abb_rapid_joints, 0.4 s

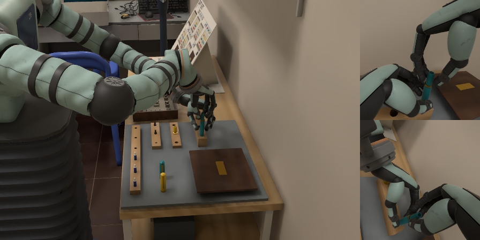R joints 70 42 -68 93 72 -68 58, 551 -61 108, -1 -2 -100, 86 51 -2, 10, tips 12 28 104, 20 51 105, 5 51 104. L joints 49 27 -55 83 43 -31 93, 551 -56 67, -1 -82 -58, -100 1 0, 17, tips 12 -25 104, 20 -55 106, 5 -54 105. Torso joints 286. Base. Camera 391 -1082 661, 8 87 -48, 100 -9 0
T_ROB_R: MoveAbsJ [70.4,42.2,-67.6,93.4,71.8,-67.8,58.3], vmax, fine, tool0;
T_ROB_R: g_MoveTo 10.3;
T_ROB_R: Set_thumb [11.8,28.2,103.8];
T_ROB_R: Set_index [20.0,51.0,105.0];
T_ROB_R: Set_middle [4.7,51.1,104.1];
T_ROB_L: MoveAbsJ [48.8,26.7,-55.5,82.7,42.8,-30.6,92.7], vmax, fine, tool0;
T_ROB_L: g_MoveTo 16.9;
T_ROB_L: Set_thumb [12.4,-24.9,104.3];
T_ROB_L: Set_index [20.0,-54.5,106.0];
T_ROB_L: Set_middle [5.2,-54.3,105.0];
Set_torso [285.7];
Set_base [0.0,0.0,0.0];

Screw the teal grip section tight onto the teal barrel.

T_ROB_R: MoveAbsJ [69.9,38.3,-60.9,73.6,115.0,-69.0,-20.9], vmax, fine, tool0;
T_ROB_R: g_MoveTo 15.9;
T_ROB_R: Set_thumb [12.8,25.6,104.3];
T_ROB_R: Set_index [20.0,53.1,105.0];
T_ROB_R: Set_middle [5.7,53.9,104.8];
T_ROB_L: MoveAbsJ [48.9,26.7,-55.5,82.7,42.8,-30.6,92.6], vmax, fine, tool0;
T_ROB_L: g_MoveTo 17.8;
T_ROB_L: Set_thumb [12.4,-23.8,104.2];
T_ROB_L: Set_index [20.0,-54.7,105.0];
T_ROB_L: Set_middle [5.2,-54.9,105.0];
